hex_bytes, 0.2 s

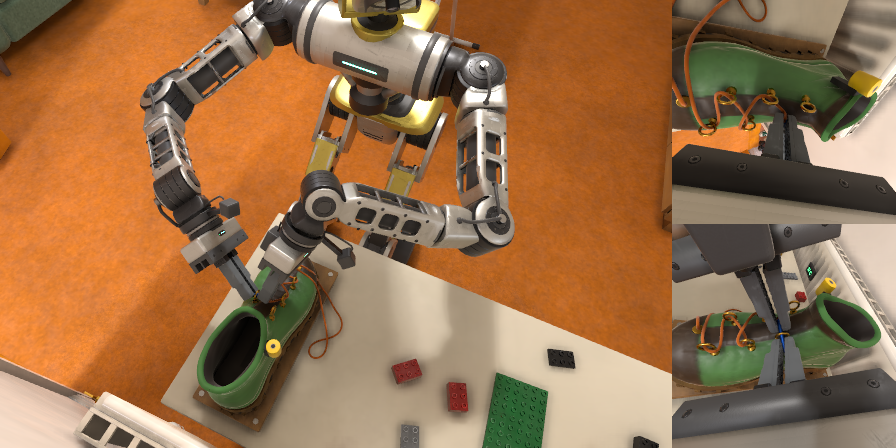R -130 725 306, 56 51 -65, -34 -57 -75, 5. L -95 715 297, -43 80 -42, -34 -58 -74, 5. Base. Camera 862, 3 85 52, 100 -3 0

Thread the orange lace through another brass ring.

800800800800800800FFF7F47FF801800800800DBB800800800
